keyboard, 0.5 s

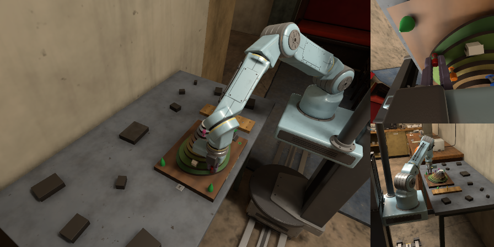R 127 590 480, 3 100 0, -85 2 53, 11. Base. Camera 1445, 3 64 77, 100 -5 0

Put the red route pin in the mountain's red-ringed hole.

> r16 x11
